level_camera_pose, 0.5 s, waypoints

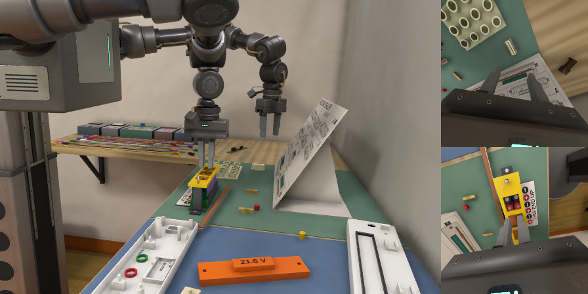R -31 233 803, 0 100 0, -98 0 18, 13. L 180 195 1084, 0 100 0, 78 0 62, 55. Camera 337, 1 23 97, 100 -3 0
R492558451500600500402500518013 L545549521500600500578500562055

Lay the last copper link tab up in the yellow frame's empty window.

R492555418500600500402500521013
